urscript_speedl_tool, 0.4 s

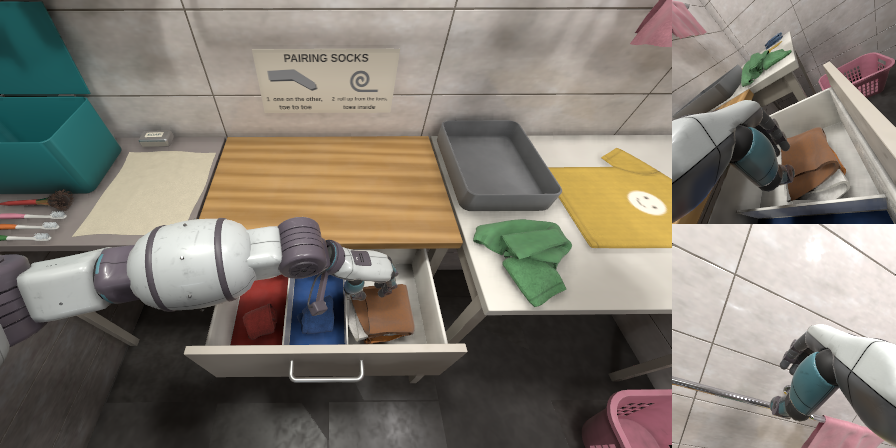R 451 -22 633, -10 85 52, 16 -50 85, 52, tips 22 22 153, 30 94 155, 6 94 154. L 81 640 304, 12 99 3, -96 12 -27, 26, tips 21 -34 153, 30 -81 155, 6 -81 154. Base. Head 0 52. Camera 1404, 0 79 62, 100 0 0

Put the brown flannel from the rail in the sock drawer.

speedl(in_tool([0.000, 0.000, 0.000, 0.00, 0.00, 0.00]), a=5) # right
rq_move(142) # right
set_thumb([0.000, 0.000, 0.000]) # right
set_index([0.000, 0.000, 0.000]) # right
set_middle([0.000, 0.000, 0.000]) # right
speedl(in_tool([-0.004, 0.001, 0.016, 0.02, 0.00, 0.00]), a=5) # left
rq_move(200) # left
set_thumb([0.000, 0.000, 0.000]) # left
set_index([0.000, 0.000, 0.000]) # left
set_middle([0.000, 0.000, 0.000]) # left
set_base([0.000, 0.000, 0.000])
set_head([0.00, 0.00])
